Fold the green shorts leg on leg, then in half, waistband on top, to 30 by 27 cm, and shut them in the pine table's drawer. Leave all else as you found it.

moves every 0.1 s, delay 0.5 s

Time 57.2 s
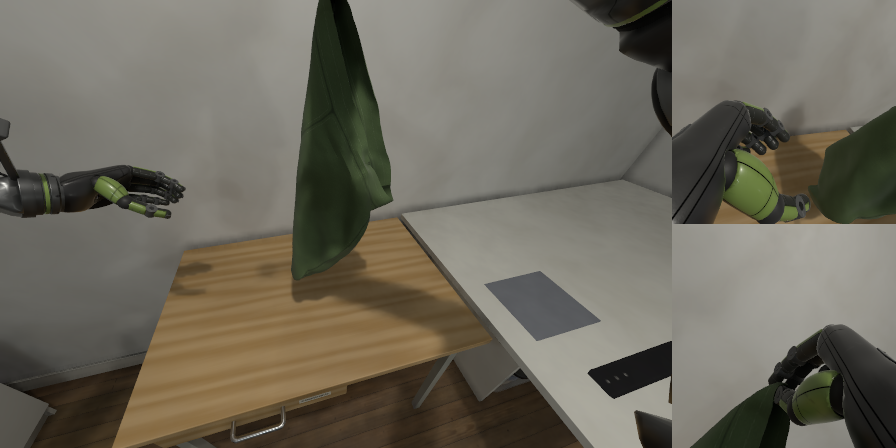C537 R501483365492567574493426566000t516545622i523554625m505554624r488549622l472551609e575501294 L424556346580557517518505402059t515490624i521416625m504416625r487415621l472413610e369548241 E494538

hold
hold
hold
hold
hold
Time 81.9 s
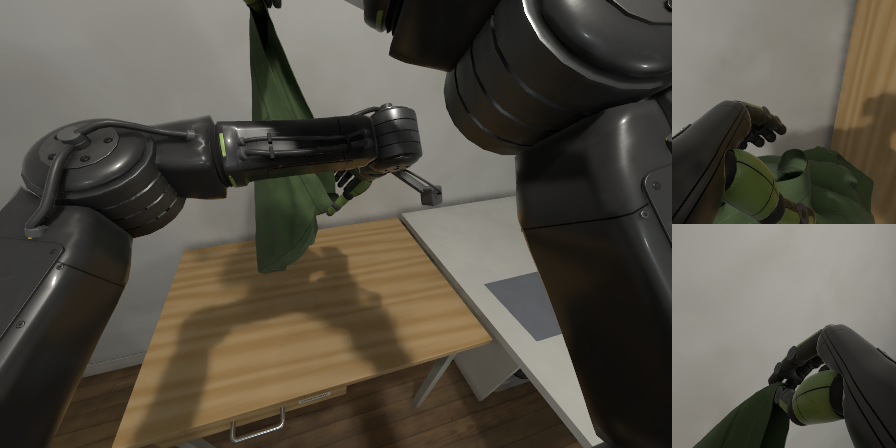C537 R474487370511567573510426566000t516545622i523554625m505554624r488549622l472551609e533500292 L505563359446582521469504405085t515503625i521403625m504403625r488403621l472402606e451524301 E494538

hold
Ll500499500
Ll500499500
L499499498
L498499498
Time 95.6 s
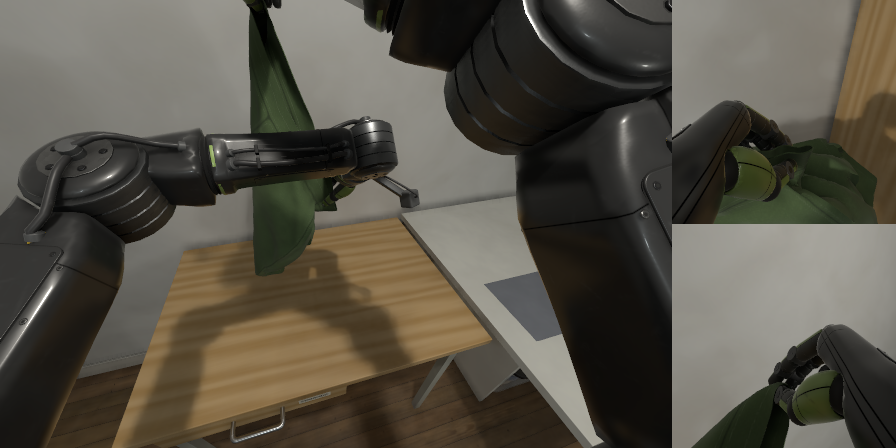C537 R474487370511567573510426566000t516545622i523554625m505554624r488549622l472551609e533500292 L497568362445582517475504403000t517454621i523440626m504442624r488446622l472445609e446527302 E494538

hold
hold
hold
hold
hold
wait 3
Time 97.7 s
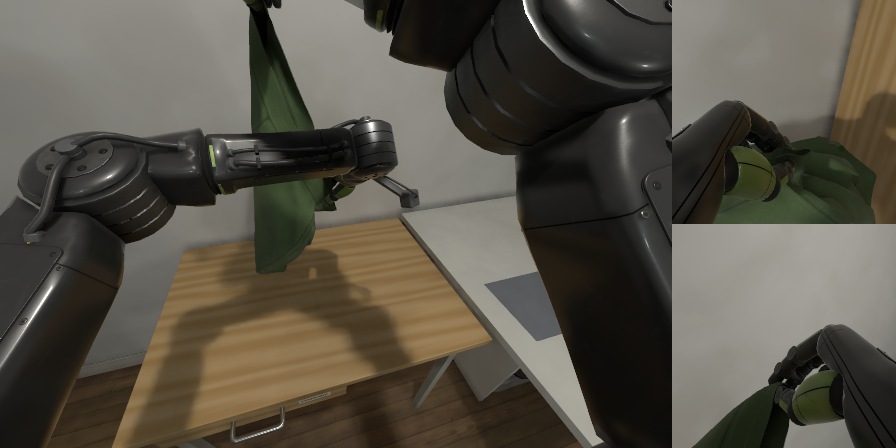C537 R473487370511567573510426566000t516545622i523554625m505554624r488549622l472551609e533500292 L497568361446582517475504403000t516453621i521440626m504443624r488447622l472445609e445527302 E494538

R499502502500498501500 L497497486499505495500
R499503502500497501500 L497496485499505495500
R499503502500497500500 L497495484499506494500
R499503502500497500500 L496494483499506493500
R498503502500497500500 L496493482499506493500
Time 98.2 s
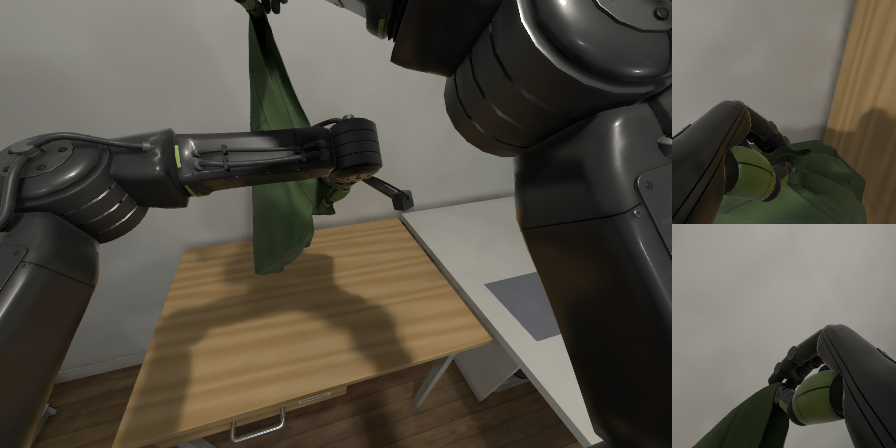C537 R472488372509567573508426567000t516545622i523554625m505554624r488549622l472551609e534501293 L496567356455587521468505405000t516453621i521440626m504443624r488447622l472445609e436527301 E494538

R498503503500497500500 L496493481499506494500
R498504503499497500500 L495492480499507493500
R499504503499497500500 L495491479499507493500
R498504503500497500500 L494489479499507493500
R498504504500497500500 L494488478498508493500
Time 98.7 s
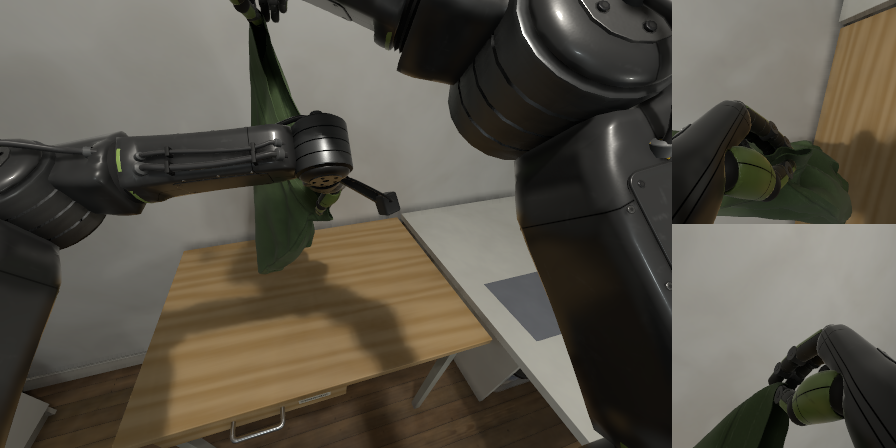C537 R471491374505567574504426567000t516545622i523554625m505554624r488549622l472551609e536502295 L494565348467592523458508409000t516453621i520440626m504443624r488447622l472445609e424528299 E494538

R498504504500496501500 L494486477498508492500
R499504504500496501500 L493485476499507492500
R499505503500496500500 L493483477499508492500
R499505504500497500500 L493482477498508492500
R498504504500497500500 L492481478498508492500
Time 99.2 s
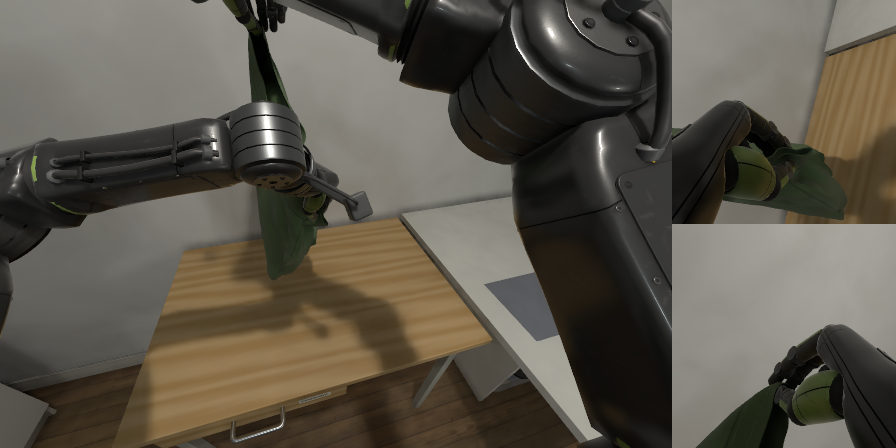C537 R469494377501568573500427568000t516545622i523554625m505554624r488549622l472551609e537504297 L491561338483595525448513416000t516453621i520440626m504443624r488447622l472445609e412530294 E494538

R498504504500496500500 L492480478498508492500
R498505504500496500500 L491478479499508492500
R499505504500496500500 L491477480499508492500e480503482
R499504504500496500500 L491477482498508492500
R499504504499496501500 L491477484498508492500
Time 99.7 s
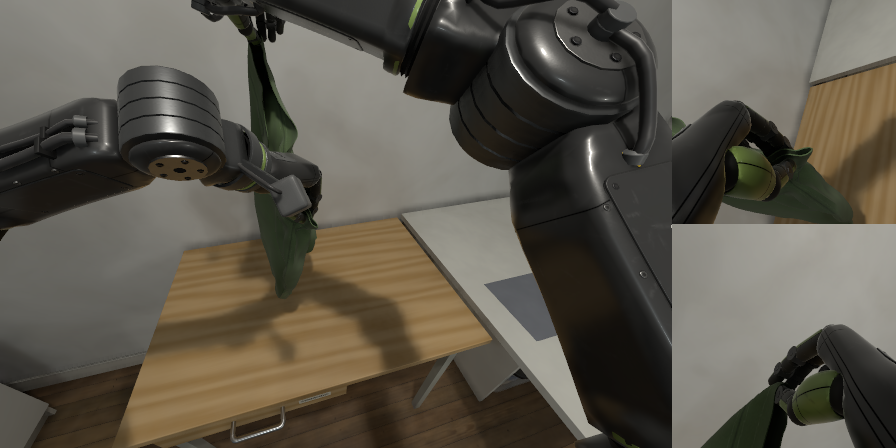C537 R468497380496569573496427569000t516545622i523554625m505554624r488549622l472551609e539506299 L488552326501597524438520424000t516453621i520440626m504443624r488447622l472445609e399533287 E494538

R499505504499497501500 L490477486499508492500
R499505505500497500500 L490476487499508492500
R499504505500496500500 L491477488498508492500
R499504504500496500500 L491478490498508492500
R500504503500497500500 L491479492499507493500
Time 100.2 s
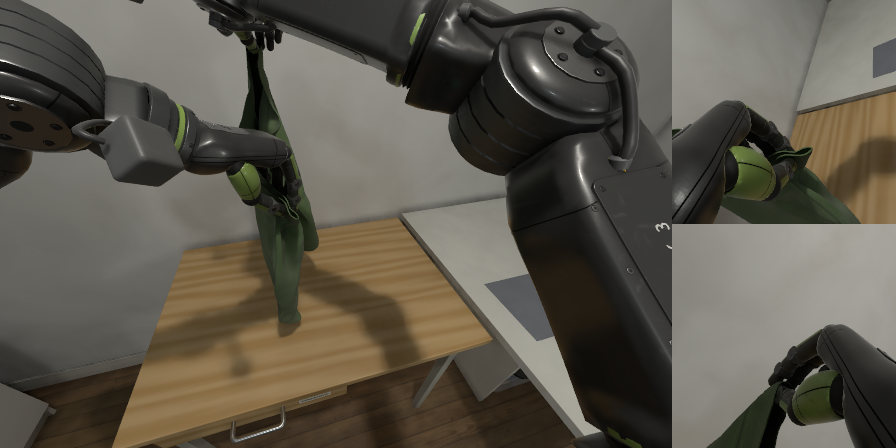C537 R466501383491569571491428569000t515545622i523554625m505554624r488549622l472551609e541508301 L483540316519596520431528433000t516453621i520440626m504443624r488447622l472445609e389535278 E494538

R499504503500497500500 L492479492499507493500
R499504503500497501500 L492481493499507493500
R499504504500497501500 L492482495499507493500
R499504504500497500500 L492483496499506494500
R499503503500497500500 L493484496499506494500
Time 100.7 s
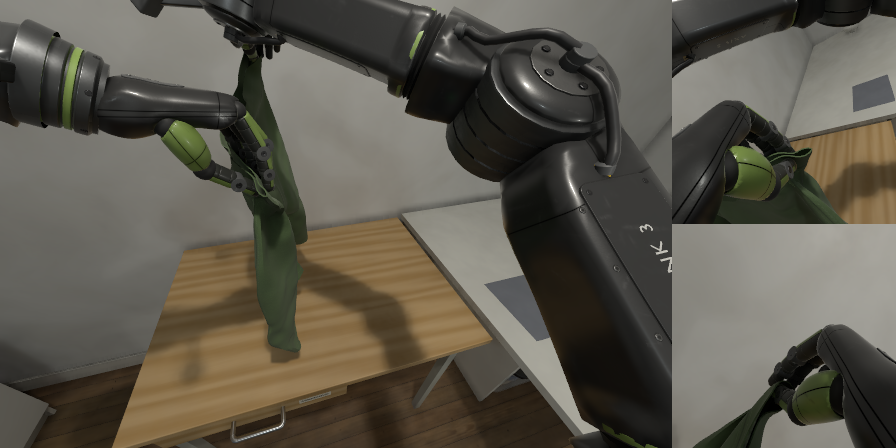C537 R464504386487570570486428569000t515545622i523554625m505554624r488549622l472551609e541511303 L478529310536592514427537443000t516453621i520440626m504443624r488447622l472445609e384539273 E494538

R500503502500497500500 L494485497499506494500
R500503502500497500500 L494486498499506494500l501501500
R500503502 L495487498499505495500
R500503502500498500500 L495489498499505495500
R499502502500498500500 L495490498500505495500
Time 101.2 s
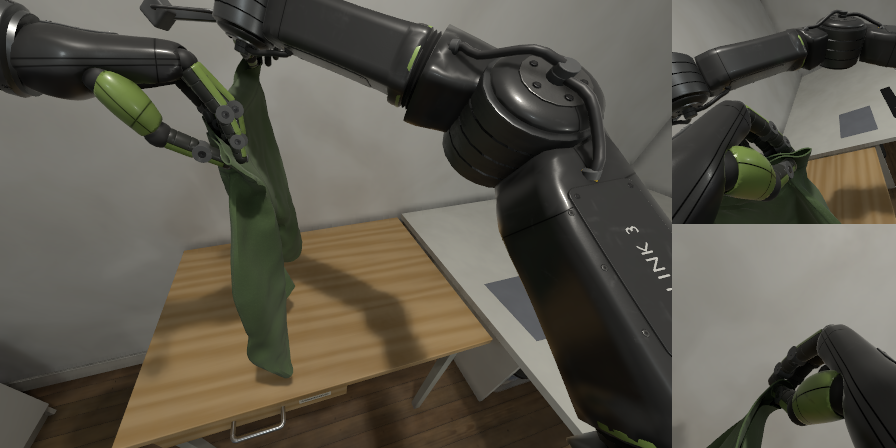C537 R462507388483570569483429568000t515545622i523554625m505554624r488549622l472551609e542513305 L473519308548587507426545451000t516453621i520440626m504443624r488447622l472445610e383542272 E494538

R500502502500498500500 L496490499500504496500
R500502501500498500500 L497491499499504496500
R501501501500498501500 L498492499499503497500
L500495499500502498500
L501497498
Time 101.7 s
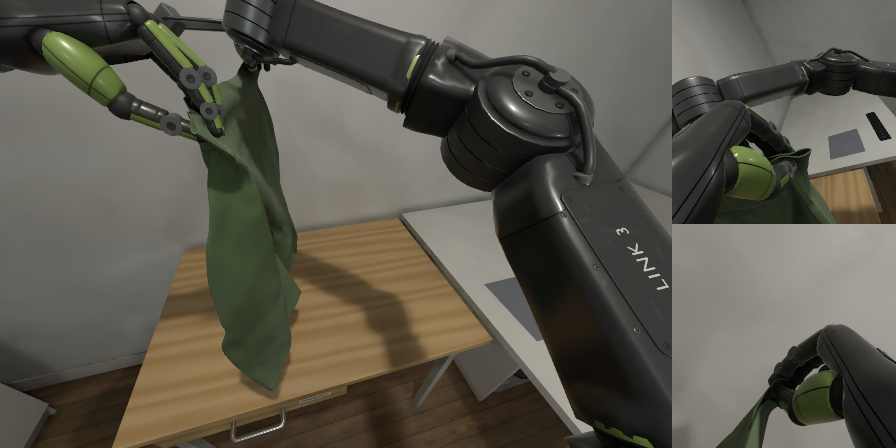C537 R461509390480570568480429568000t515545622i523554625m505554624r488549622l472551609e542514306 L470514308557582501426552457000t517453621i520440626m504443624r488447622l472445610e383544273 E494538

R502499499
hold
hold
hold
hold
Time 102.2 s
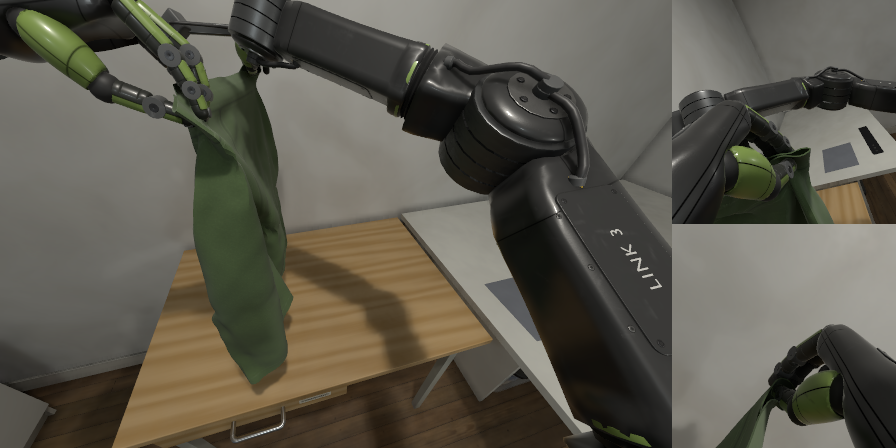C537 R460510391478571567479429567000t515545622i523554625m505554624r488549622l472551609e542515306 L468510308562579497427556461000t516453621i520440626m504443624r488447622l472445610e384546274 E494538

hold
hold
hold
hold
hold
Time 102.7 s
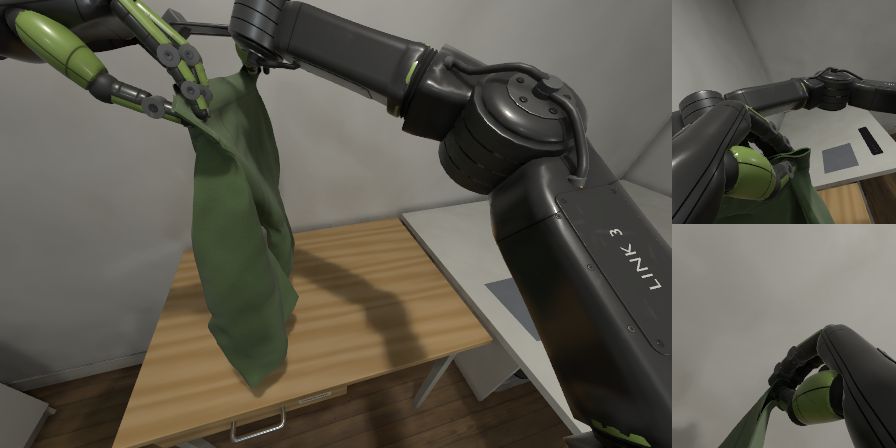C537 R460510391478571567479429567000t515545622i523554625m505554624r488549622l472551609e542515306 L468510308562579497427556461000t516453621i520440626m504443624r488447622l472445610e384546274 E494538

hold
hold
hold
hold
hold
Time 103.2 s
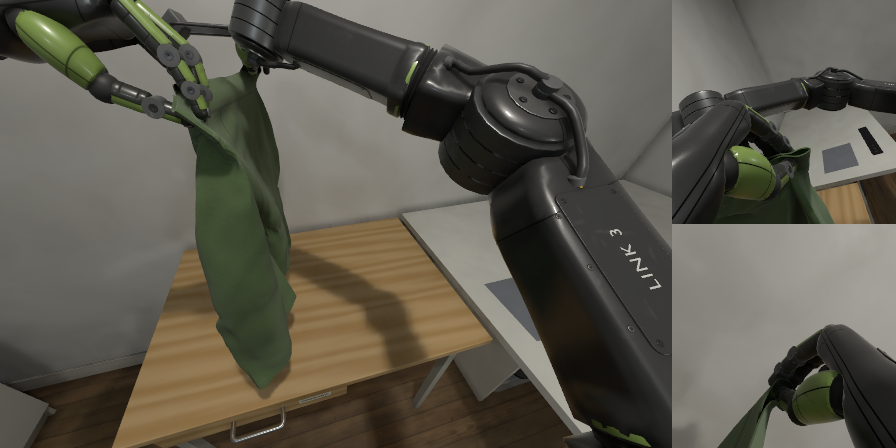C537 R460510391478571567479429567000t515545622i523554625m505554624r488549622l472551609e542515306 L468510308562579497427556461000t516453621i520440626m504443624r488447622l472445610e384546274 E494538

hold
hold
hold
hold
hold
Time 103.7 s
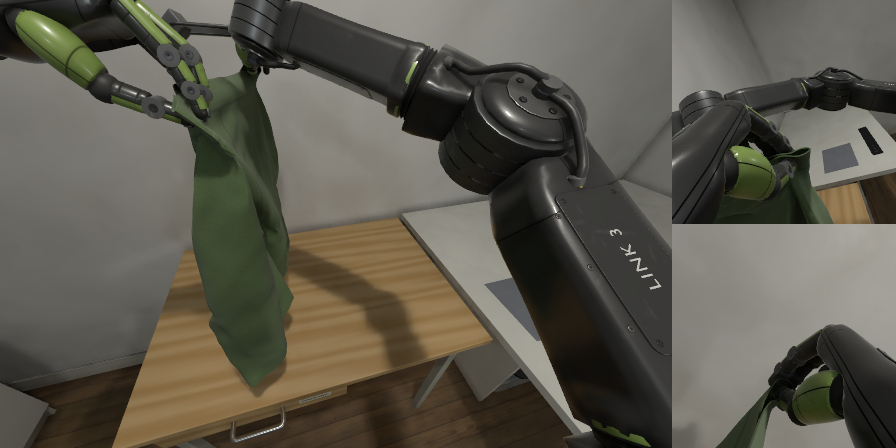C537 R460510391478571567479429567000t515545622i523554625m505554624r488549622l472551609e542515306 L468510308562579497427556461000t516453621i520440626m504443624r488447622l472445610e384546274 E494538

hold
hold
hold
hold
hold
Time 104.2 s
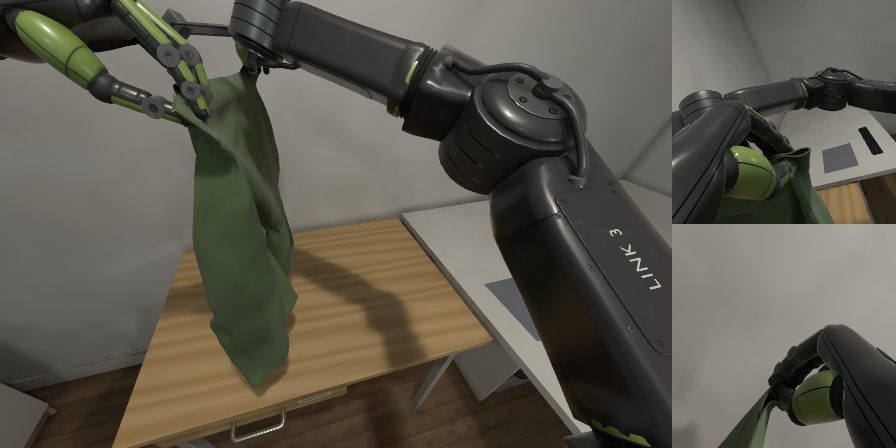C537 R460510391478571567479429567000t515545622i523554625m505554624r488549622l472551609e542515306 L468510308562579497427556461000t516453621i520440626m504443624r488447622l472445610e384546274 E494538

hold
hold
hold
hold
hold
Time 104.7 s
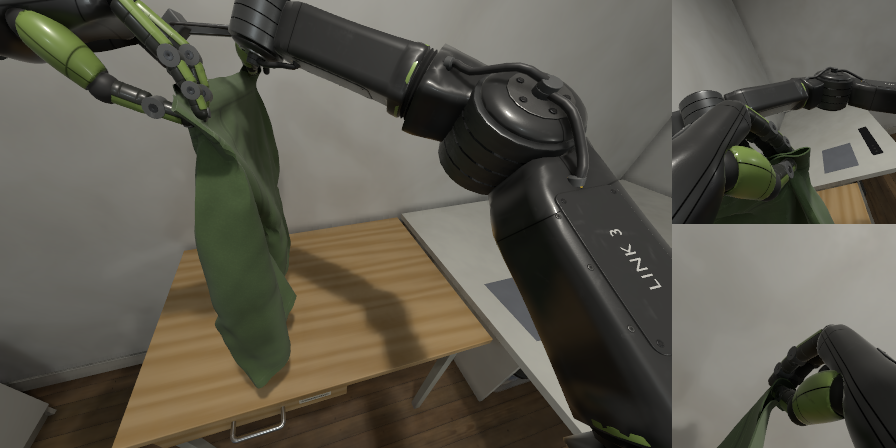C537 R460510391478571567479429567000t515545622i523554625m505554624r488549622l472551609e542515306 L468510308562579497427556461000t516453621i520440626m504443624r488447622l472445610e384546274 E494538

hold
hold
hold
hold
hold
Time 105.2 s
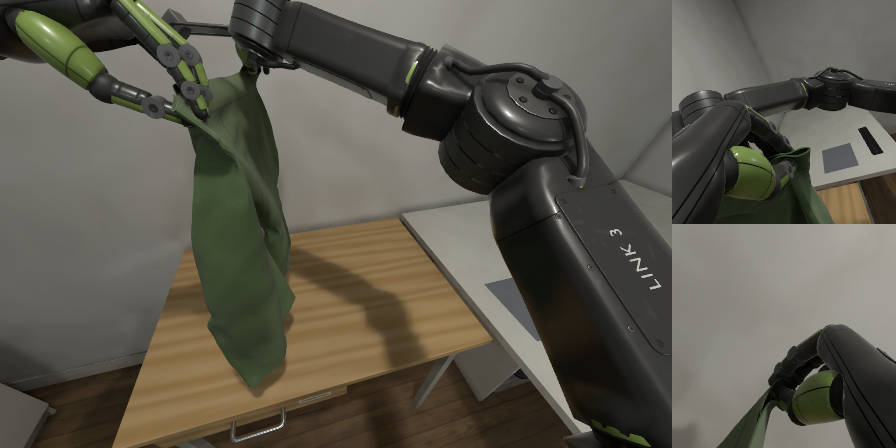C537 R460510391478571567479429567000t515545622i523554625m505554624r488549622l472551609e542515306 L468510308562579497427556461000t516453621i520440626m504443624r488447622l472445610e384546274 E494538

hold
hold
hold
hold
hold
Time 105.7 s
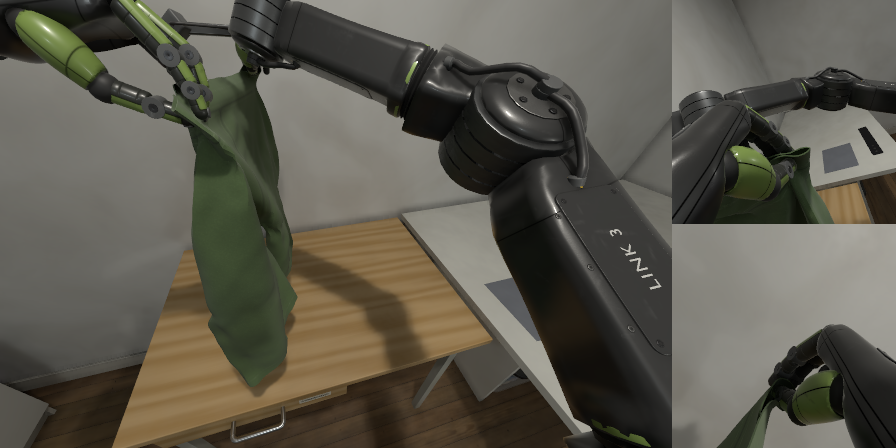C537 R460510391478571567479429567000t515545622i523554625m505554624r488549622l472551609e542515306 L468510308562579497427556461000t516453621i520440626m504443624r488447622l472445610e384546274 E494538

hold
hold
hold
hold
hold
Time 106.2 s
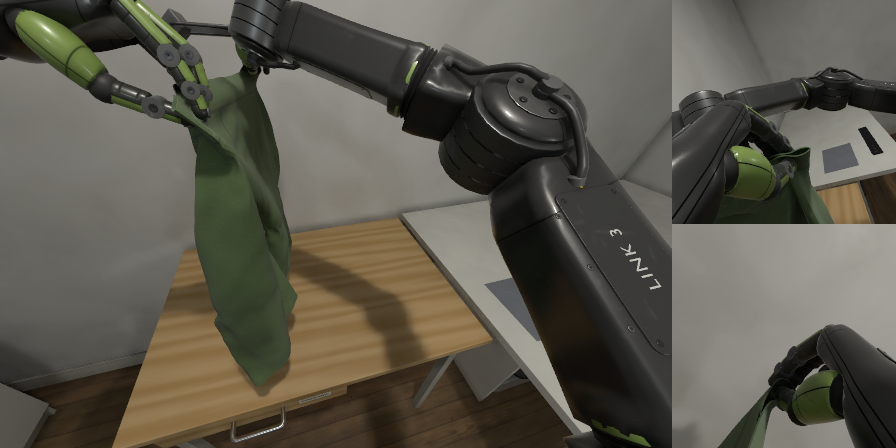C537 R460510391478571567479429567000t515545622i523554625m505554624r488549622l472551609e542515306 L468510308562579497427556461000t516453621i520440626m504443624r488447622l472445610e384546274 E494538

hold
hold
hold
hold
hold
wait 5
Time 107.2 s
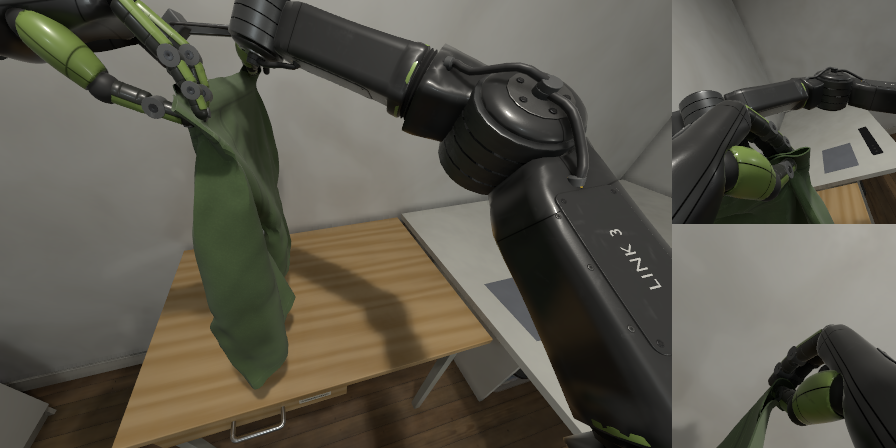C537 R460510391478571567479429567000t515545622i523554625m505554624r488549622l472551609e542515306 L468510308562579497427556461000t516453621i520440626m504443624r488447622l472445610e384546274 E494538

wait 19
B502506502
B505515506
B508526510
R493501500500500499500 B510536513
B512544516
B514550519
B515553520
R503497498 B516554520
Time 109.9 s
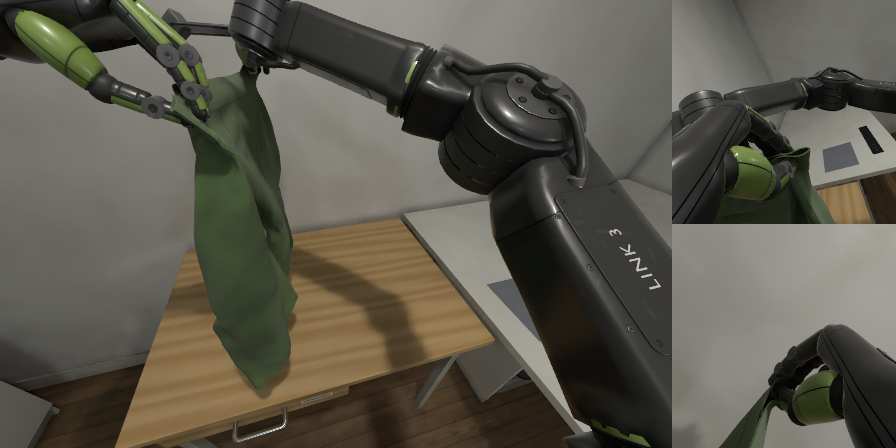C537 R460510391477570567479429567000t515545622i523554625m505554624r488549622l472551609e537516307 L468510308561579497426555461000t516453621i520440626m504443624r488447622l472445610e379546274 E494538

B515552519
B514548518
B512542516
B510534513
B507525509
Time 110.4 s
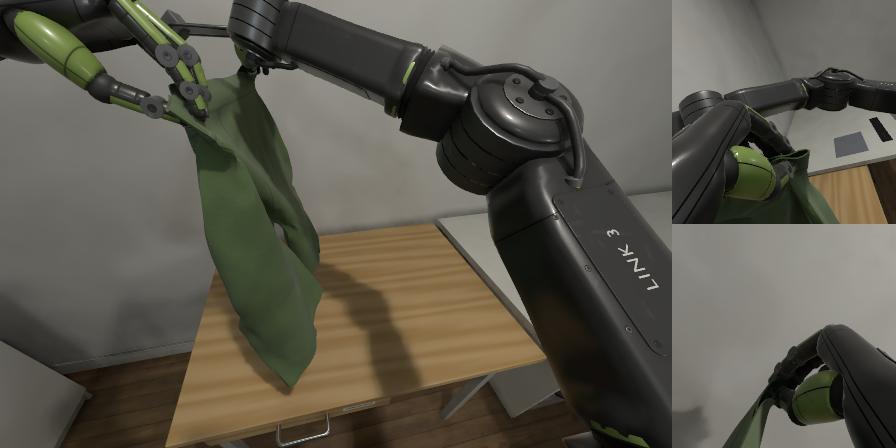C537 R460510391478571567478429567000t515545622i523554625m505554624r488549622l472551609e538515307 L468510308562579497427556461000t516453621i520440626m504443624r488447622l472445610e381546273 E494538

B504514505
hold
hold
hold
hold
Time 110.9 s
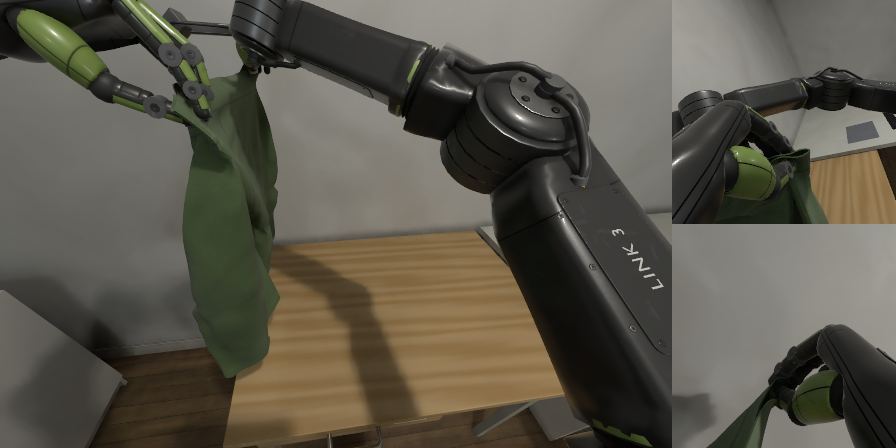C537 R461510391478571567478429567000t515545622i523554625m504554624r488549622l472551609e543515306 L469510307562579497427556461000t516453621i520440626m504443624r488447622l472445610e385546274 E494538

hold
hold
hold
hold
hold
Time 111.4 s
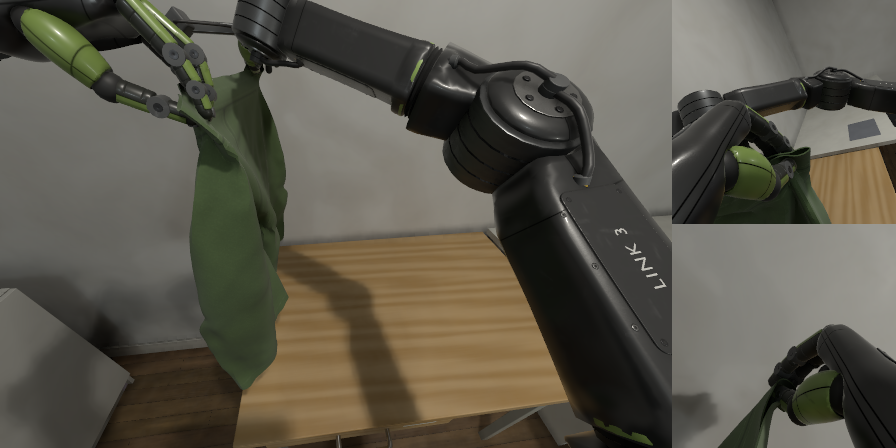C537 R461510391478571567479429567000t515545622i523554625m504554624r488549622l472551609e541515306 L469510307561579497426555461000t516453621i520440626m504443624r488447622l472445610e383546274 E494538

hold
L501499499
R500499498
hold
hold
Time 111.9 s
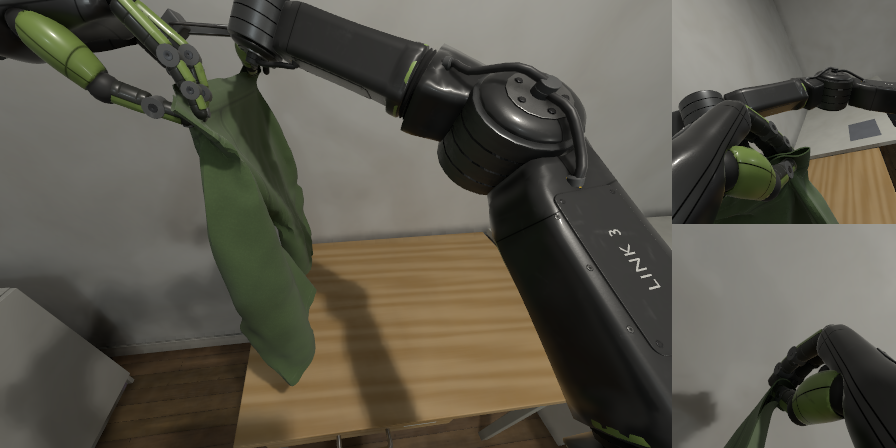C537 R461510391478571567478429567000t515545622i523554625m504554624r488549622l472551609e542515306 L468510308562579497427556461000t516453621i520440626m504443624r488447622l472445610e384546274 E494538

hold
hold
hold
hold
hold
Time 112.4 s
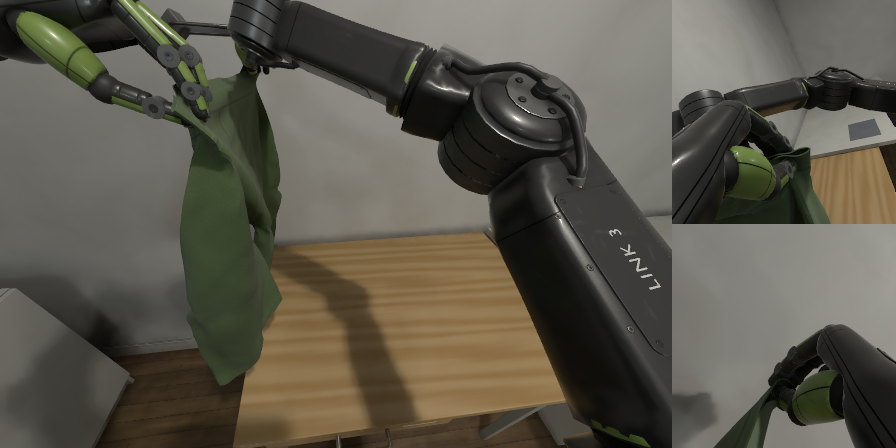C537 R460510391478571567478429567000t515545622i523554625m504554624r488549622l472551609e542515306 L468510308562579497427556461000t516453621i520440626m504443624r488447622l473445610e384546274 E494538

hold
hold
hold
hold
hold
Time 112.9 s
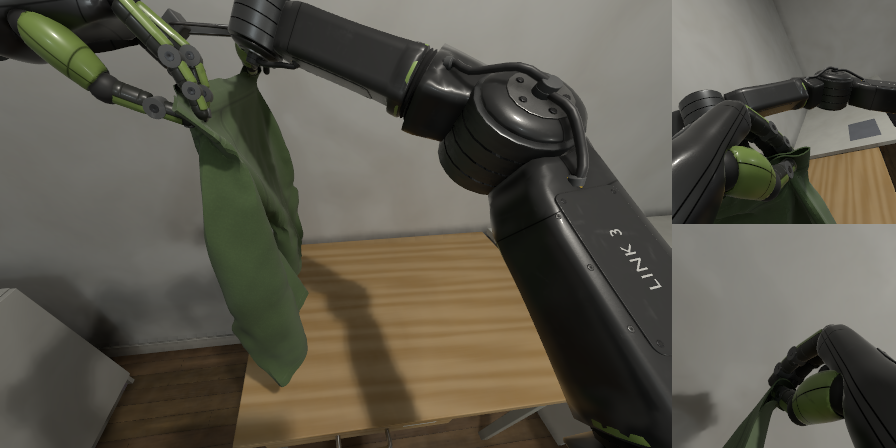C537 R460510391478571567479429567000t515545622i523554625m504554624r488549622l472551609e542515306 L468510308561579497427556461000t516453621i520440626m504443624r488447622l473445610e384546274 E494538

hold
hold
hold
hold
hold
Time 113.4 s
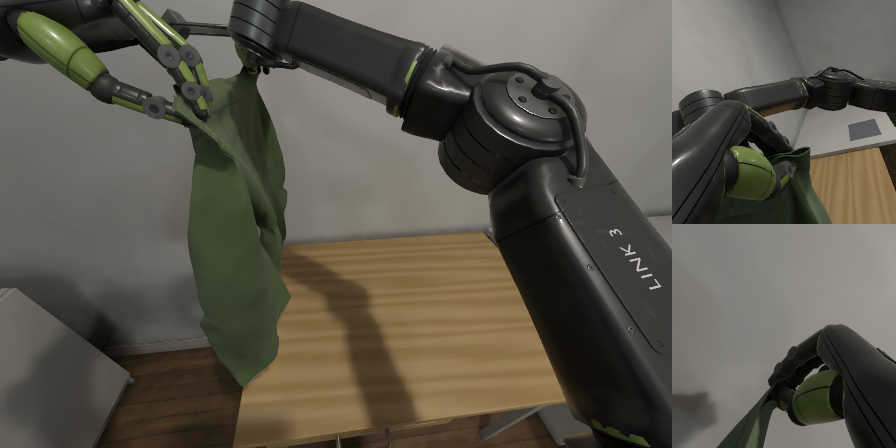C537 R460510391478571567478429567000t515545622i523554625m504554624r488549622l472551609e542515306 L468510308562579497427556461000t516453621i520440626m504443624r488447622l473445610e384546274 E494538

hold
hold
hold
hold
hold
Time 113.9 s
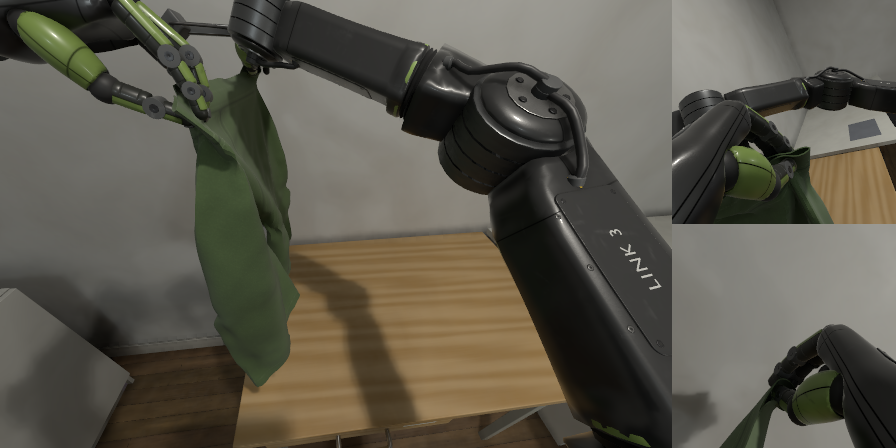C537 R460510391478571567478429567000t515545622i523554625m504554624r488549622l472551609e542515306 L468510308562579497427556461000t516453621i520440626m504443624r488447622l473445610e384546274 E494538

hold
hold
hold
hold
hold
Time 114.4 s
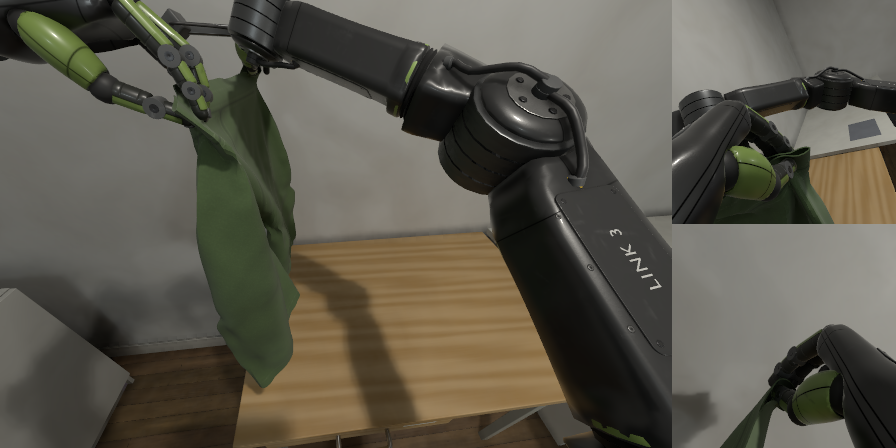C537 R460510391478571567478429567000t515545622i523554625m504554624r488549622l472551609e542515306 L468510308562579497427556461000t516453621i520440626m504443624r488447622l473445610e384546274 E494538

hold
hold
R502505499 L502506498500500501500
R503513500500500501500 L503513498
R504518500499500501500 L504517498500500501500
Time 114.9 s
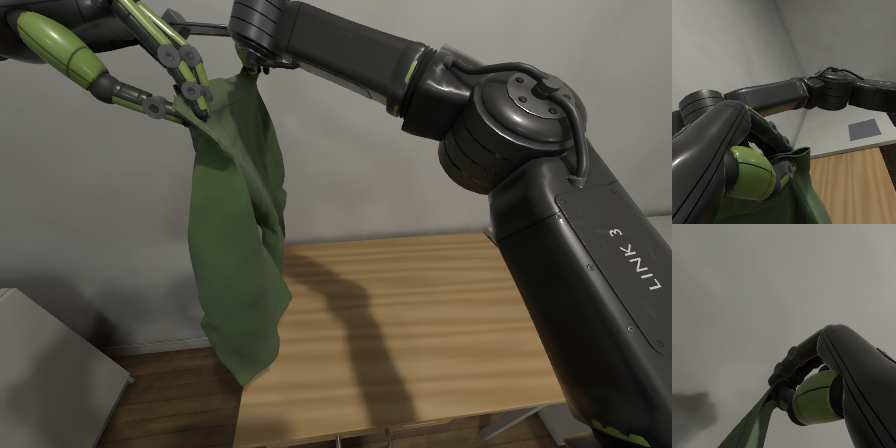C537 R460510391478571567478429567000t515545622i523554625m504554624r488549622l472551609e542515306 L468510308562579497427556461000t516453621i520440626m504443624r488447622l473445610e384546274 E494538

R505519501499500501500 L506518498500500502500
R506519501499500501500 L508519498500500502500
R508520501499500501500 L509519498499500502500
R510520501499500501500 L510519498499501503500
R511519501499500501500 L512519498
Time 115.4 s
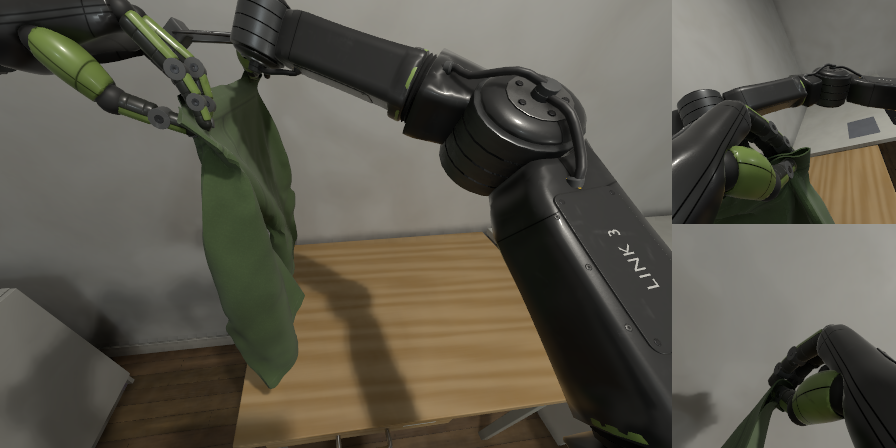C537 R461514392478571567479429568000t515545622i523554625m504554624r488549622l472551609e544517308 L468514308561579497426555461000t516453621i520440626m504443624r488447622l473445610e383549273 E494538

R515518502499500501500 L515518499500501502500
R518517502498499501500 L518517499499501502500
R524516503498499502500 L524516500499502502500e506500509
R529515503 L528515501499502502500e509499513
R532515503498499501500 L531515501499502502500
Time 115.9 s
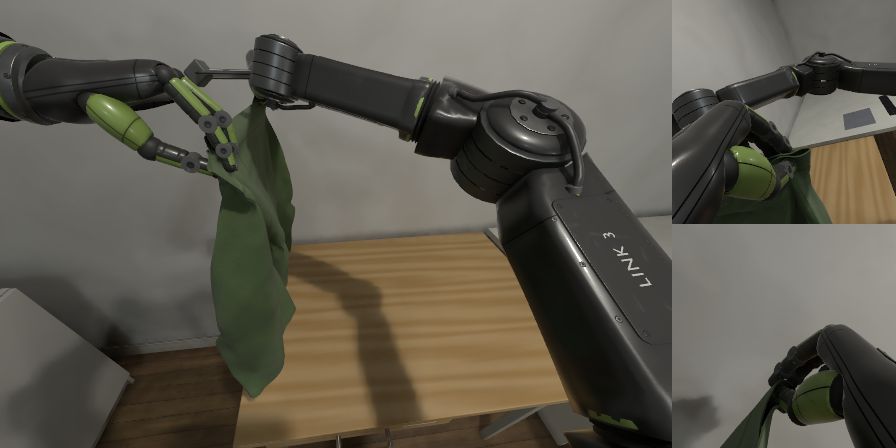C537 R464525392476572565480431569000t515545622i523554625m504554624r488549622l472551609e550522311 L472525308558582495424551461000t516453621i520440626m504443624r488447622l472445610e382553273 E494538

R533515503497499501500 L533515501499502502500
R534516503 L533516502499501503500
R533517503498499501500 L532517502499501502500
R531518503498499501500 L531518501499501502500
R529519503498499501500 L530519501499501502500
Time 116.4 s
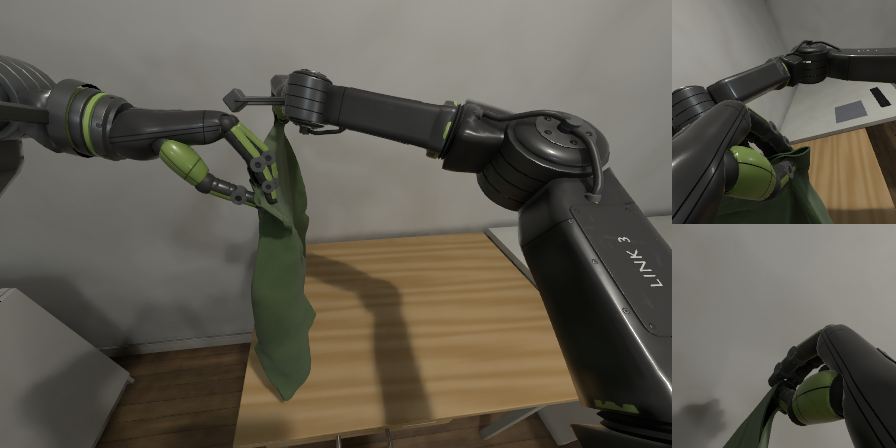C537 R474535393474573563481432571000t515545622i523554625m504554624r488549622l472551609e563526312 L483535309555583492421548462000t516453621i520440626m504443624r488447622l472445610e386554278 E494538

R528519503498499501500 L529520501499501502500
R529520503498499501500 L529521501499501502500
R528520502498499501500 L528520501499501502500
R528520503 L528520501500501502500e518504513
R527519503498499500500 L527520501500501502500e518503512
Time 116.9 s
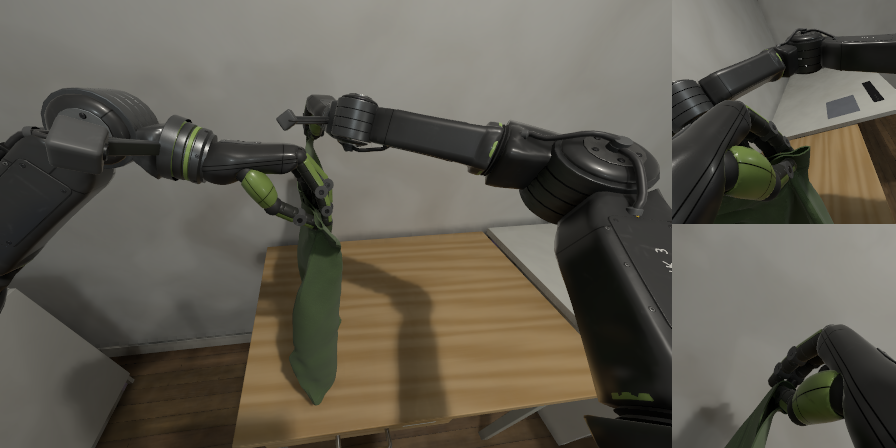C537 R490545395472575559481435574000t515545622i523554625m504554624r488549622l472551609e578532311 L499545310551585488418544463000t516453621i520440626m504443624r488447622l472445610e395556287 E494538

R526520502498499500500 L526520501499501501500e518505511
R524519502498499501500 L525520501499501501500
R523520502 L524521501499501502500
R523518502499500501500 L523519501499501502500
R522518502498499501500 L522518500
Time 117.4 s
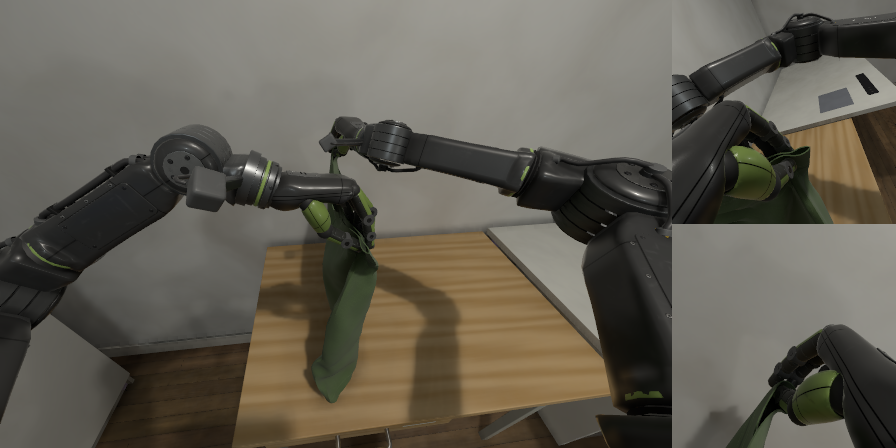C537 R505556397470577556481438576000t515545622i523554625m504554624r488549622l472551609e590538308 L513556312547587486415540465000t516453621i520440626m504443624r488447622l472445610e404557294 E494538

R520517502 L520518500500501501500
R518516501499500500500 L519517500499501502500
R517515501499500500500 L518516500
R516514501499499500500 L516515500500500501500
R515514501499499500500 L514514500500501501500
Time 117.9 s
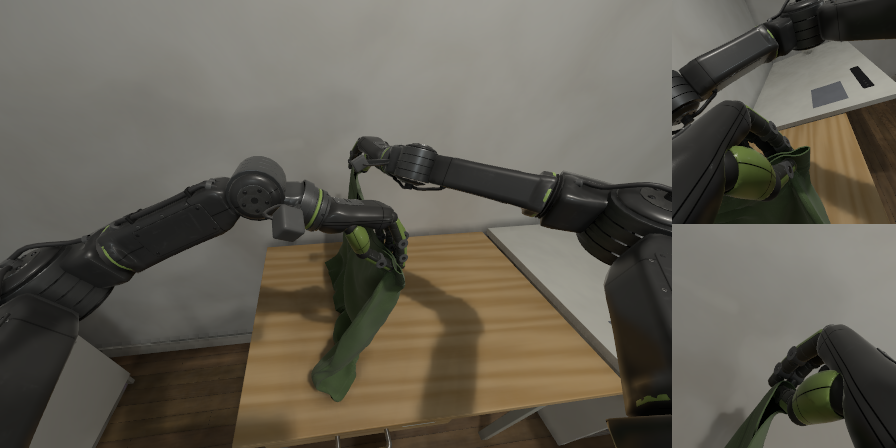C537 R517568398468579553481440578000t515546622i523554625m504554624r488549622l472551609e598545305 L526568313544588483413536466000t516453621i520440626m504443624r488447622l472445610e414562299 E494538

R513512501499500501500 L513513500499501501500
R511511501499500501500 L512512499
R509509500 L511510499500500501500
R506505500 L506505498
L502501498
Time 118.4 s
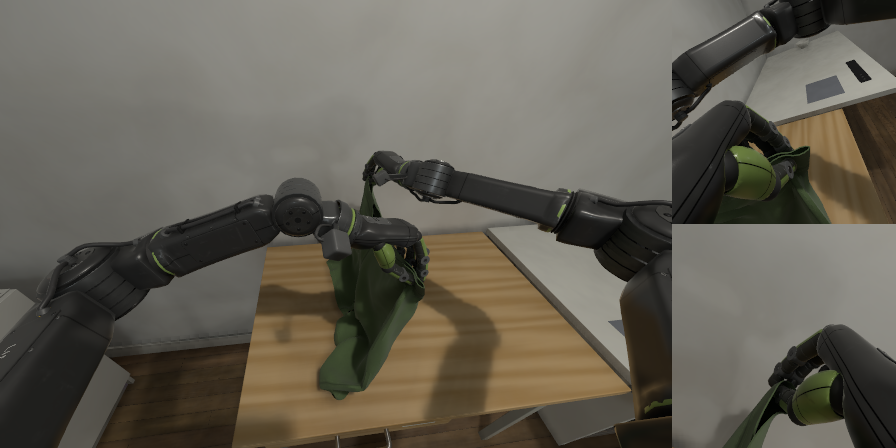C537 R527577399467580550480442579000t515546622i523554625m504554624r488549622l472551609e603549302 L535577314542589481412534467000t516453621i520440626m504443624r488447622l472445610e423565302 E494538

hold
hold
hold
hold
hold
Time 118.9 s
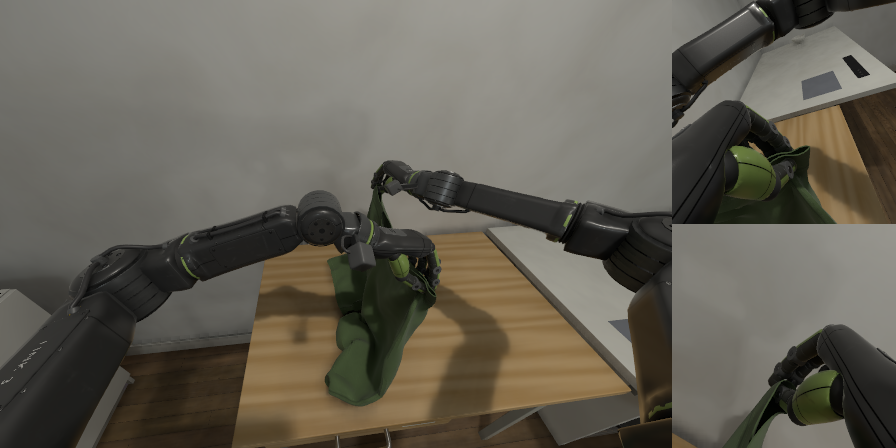C537 R532582400466580549481443580000t515545622i523554625m504554624r488549622l472551609e605551300 L540582315540589480411532467000t516453621i520440626m504443624r488447622l472445610e427567303 E494538

hold
L499499498
hold
hold
hold
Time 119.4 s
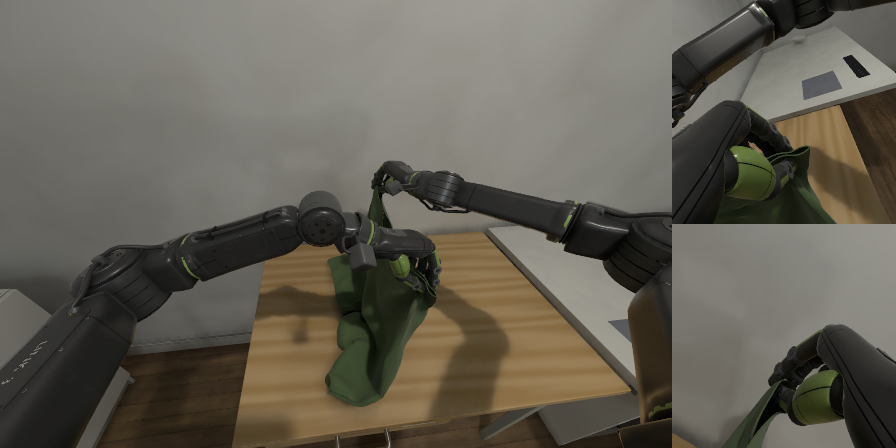C537 R532582400466580549481443580000t515545622i523554625m504554624r488549622l472551609e605551300 L540582315540589480411532467000t516453621i520440626m504443624r488447622l472445610e427567303 E494538

hold
R494490499 L495491498
R490482498501500499500 L491483498501499499500e491491499
R486476498502500499500 L487478498501499498500e490488499
R484475498502501499500 L485476497501499498500
R482473498502501499500e489485506 L484473497501499498500
R482471498503501499500 L483471497501499498500
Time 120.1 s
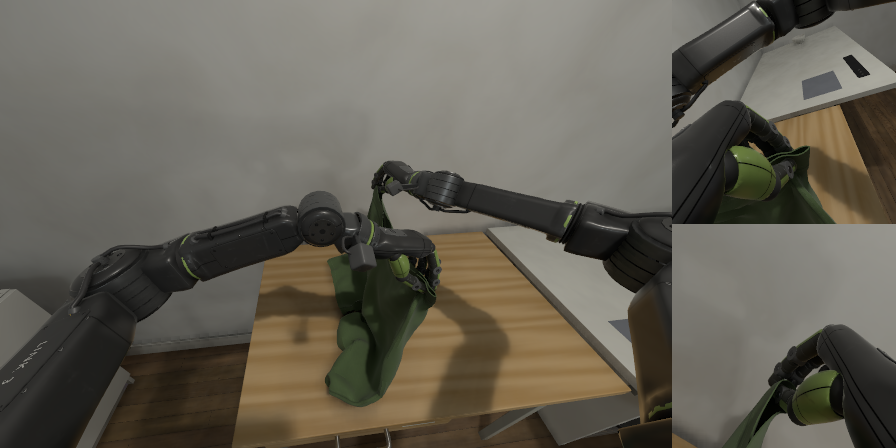C537 R532581400466580549481443580000t515545622i523554625m504554624r488549622l472551609e605550300 L540581315540589480411532467000t516453621i520440626m504443624r488447622l472445610e426566303 E494538

R481470498503501499500 L480471498502498498500
R478469497503501499500 L478470497502498497500
R475467497503501499500 L477469496501498497500
R474467497503501499500 L475468497501498497500
R473467497504501499500 L473468497502499497500
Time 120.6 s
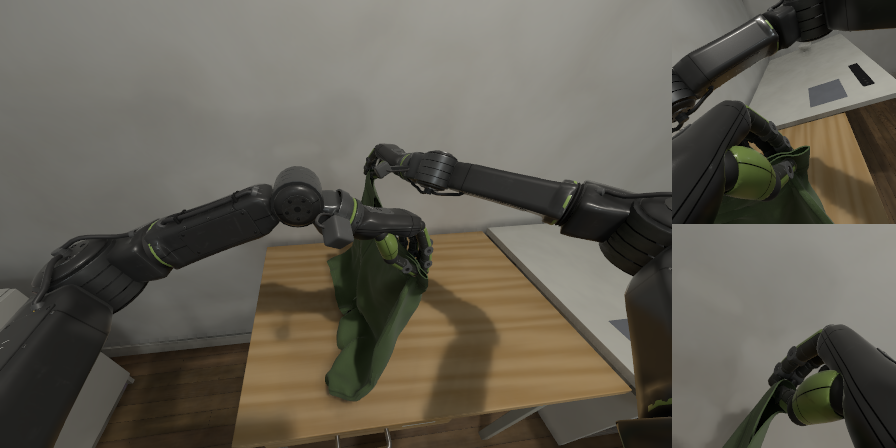C537 R525570400468579552481441578000t515545622i523554625m504554624r488549622l472551609e602545302 L533569315543588482413536466000t516453621i520440626m504443624r488447622l472445610e421561302 E494538

R472468497504501499500 L471469496502499497500
R470470496503501499500 L470469496502498497500
R469470496503501499500 L470470496501498498500
R468471496503501499500 L469471496501498498500
R468471496 L467472496e481491486
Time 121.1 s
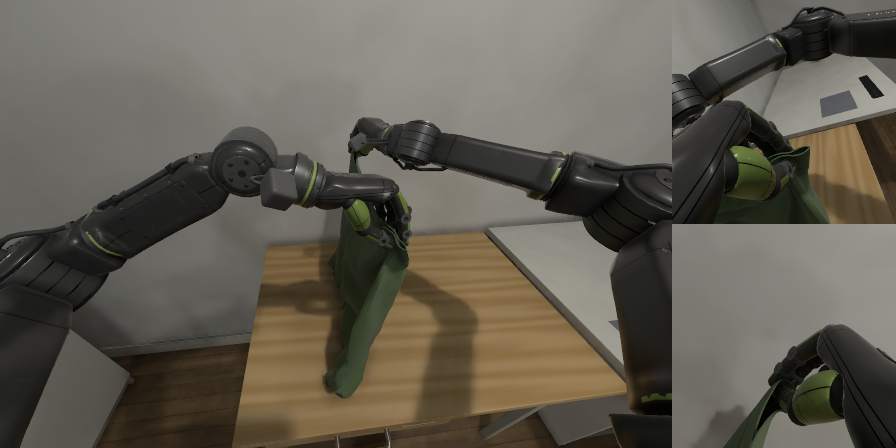C537 R512552399470577557481437575000t515545622i523554625m504554624r488549622l472551609e592536306 L520552314549586487417542464000t516453621i520440626m504443624r488447622l472445610e410555297 E494538

R467473496502500499500 L467473495501499499500
R467474495 L467473495501499498500
R467476495502501499500 L467476495501499498500
R467477495 L467477495501498499500
R468479495 L468479494501498499500
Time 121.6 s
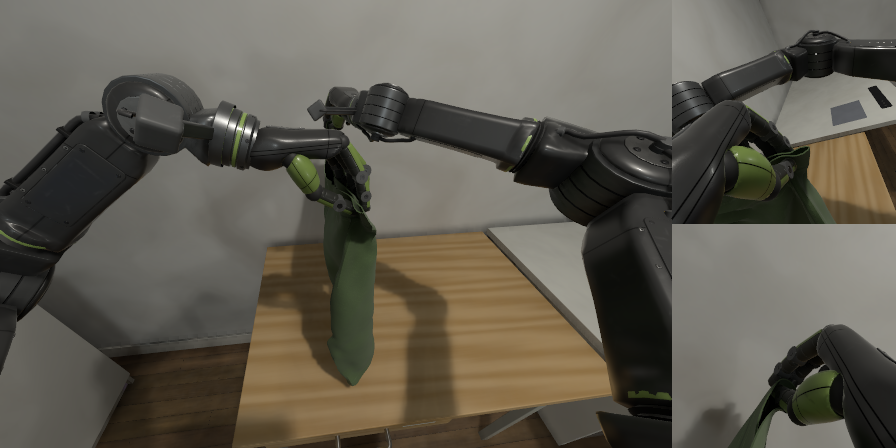C537 R496536398473575561481434573000t515545622i523554625m504554624r488549622l472551609e579528310 L504537313553584491420546463000t516453621i520440626m504443624r488447622l472445610e399551291 E494538

R469480495502500500500 L469480494
R471483495 L471483494501499499500
R473484495502501499500 L473484495
R476485495 L475486495500499499500e491498489
R477487496502500500500 L477487495e491498489
